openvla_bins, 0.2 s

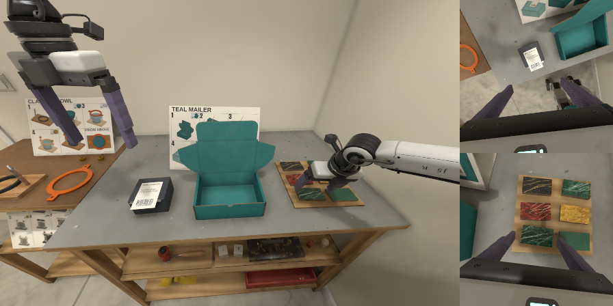R 313 130 587, 2 53 84, 100 1 -3, 112. L -285 -31 352, 0 81 59, 99 8 -11, 128. Base. Head 8 36. Camera 514, 0 -81 -59

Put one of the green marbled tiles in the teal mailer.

130 133 136 128 128 128 223 128 128 128 128 128 128 255 128 128 128 128 128
